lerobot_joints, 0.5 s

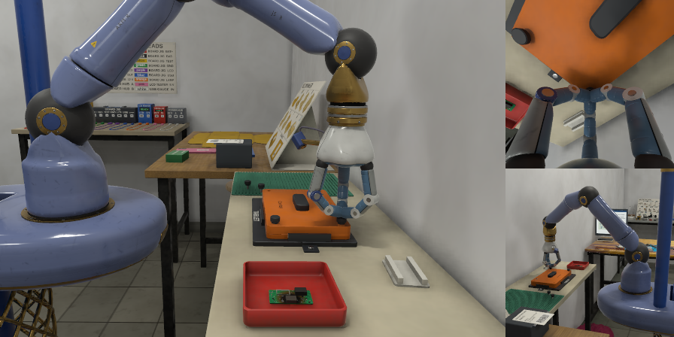R joints -10 36 -32 92 22 57 -44, 550 -108 844, 1 0 -100, 97 26 1, 0, tips 0 -6 132, 6 4 132, -5 4 132. Torso joints 425. Base. Camera 398 -673 1047, 1 98 -22, 100 -1 1
{"j1.pos": -9.8, "j2.pos": 36.1, "j3.pos": -31.6, "j4.pos": 92.2, "j5.pos": 21.9, "j6.pos": 57.1, "j7.pos": -43.8, "grip.pos": 0, "thumb_x.pos": 0.0, "thumb_y.pos": -5.5, "thumb_z.pos": 131.6, "index_x.pos": 5.8, "index_y.pos": 3.6, "index_z.pos": 132.0, "middle_x.pos": -5.4, "middle_y.pos": 3.6, "middle_z.pos": 132.2, "t1.pos": 424.8, "forward.pos": 0.0, "left.pos": 0.0, "turn_left.pos": 0.0}

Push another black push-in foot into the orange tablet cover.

{"j1.pos": -16.0, "j2.pos": 26.8, "j3.pos": -26.2, "j4.pos": 101.3, "j5.pos": 14.2, "j6.pos": 54.6, "j7.pos": -66.8, "grip.pos": 16, "thumb_x.pos": 0.0, "thumb_y.pos": -18.8, "thumb_z.pos": 132.8, "index_x.pos": 16.6, "index_y.pos": 9.4, "index_z.pos": 132.2, "middle_x.pos": -16.0, "middle_y.pos": 9.5, "middle_z.pos": 132.5, "t1.pos": 425.5, "forward.pos": 0.0, "left.pos": 0.0, "turn_left.pos": 0.0}
